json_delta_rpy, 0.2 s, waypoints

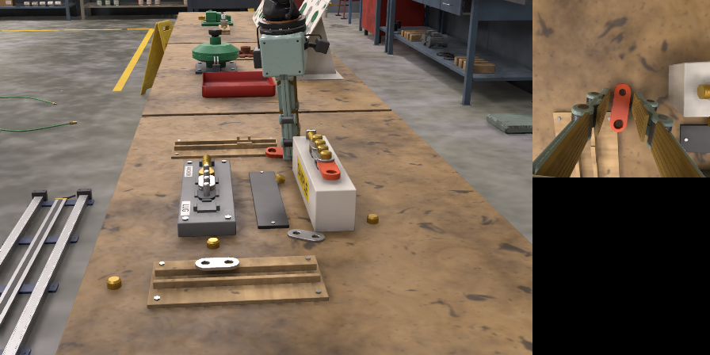R 945 286 890, 9 10 -99, -18 -98 -11, 40. Camera 785 -1058 1303, 8 94 -34, 100 -8 0

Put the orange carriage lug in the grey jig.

{"arm": {"position": {"x": -0.2, "y": 0.2, "z": 0.4}, "rotation": {"roll": 0.1, "pitch": -0.1, "yaw": 0.0}, "grip": 0.11}}
